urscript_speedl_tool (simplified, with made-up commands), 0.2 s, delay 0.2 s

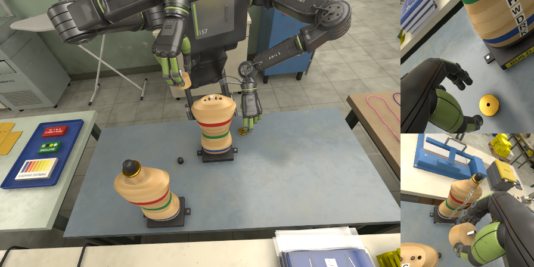R -85 324 450, 6 99 -10, -44 -7 -90, 31, tips 15 22 124, 24 67 125, 6 71 125, -10 43 56, -22 42 51. L 121 675 568, 1 100 0, -3 0 100, 52, tips 15 -13 124, 24 -80 125, 6 -80 125, -10 -40 66, -21 -39 60. Base. Camera 738, -9 78 61, 99 11 0

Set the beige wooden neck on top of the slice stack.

right: speedl(in_tool([0.042, -0.120, 0.042, 0.09, -0.15, 0.45]), a=5)
right: rq_move(211)
right: set_thumb([0.000, 0.000, 0.000])
right: set_index([0.000, 0.000, 0.000])
right: set_middle([0.000, 0.000, 0.000])
right: set_ring([0.000, 0.000, 0.000])
right: set_little([0.000, 0.000, 0.000])
left: speedl(in_tool([-0.005, 0.000, 0.001, 0.00, 0.00, 0.00]), a=5)
left: rq_move(118)
left: set_thumb([0.000, 0.000, 0.000])
left: set_index([0.000, 0.000, 0.000])
left: set_middle([0.000, 0.000, 0.000])
left: set_ring([0.000, 0.000, 0.000])
left: set_little([0.000, 0.000, 0.000])
set_base([0.000, 0.000, 0.00])
